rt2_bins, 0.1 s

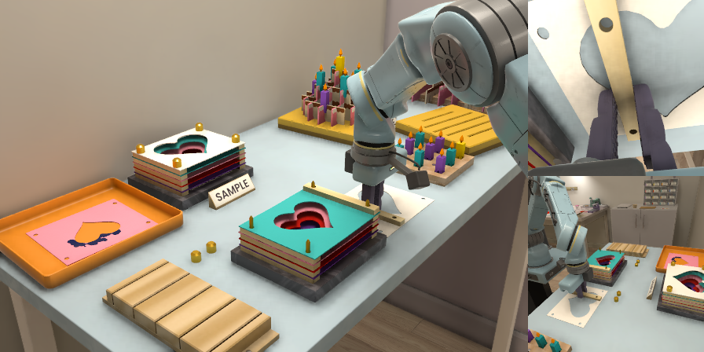R 582 -272 816, 0 0 -100, -1 -100 0, 14. Base. Camera 172 467 1264, 59 -69 -42, -76 -65 -2

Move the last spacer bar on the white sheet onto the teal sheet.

0 128 128 130 128 128 128 224 128 128 128
